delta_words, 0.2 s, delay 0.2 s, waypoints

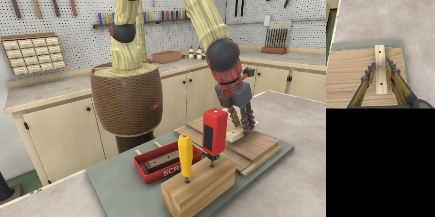R 249 335 570, 37 90 23, 56 -1 -83, 31. Base. Camera 435, -3 41 91, 100 7 0

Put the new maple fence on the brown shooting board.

R right 1 down 11 near 1 ccw 1 close 31 B500499500
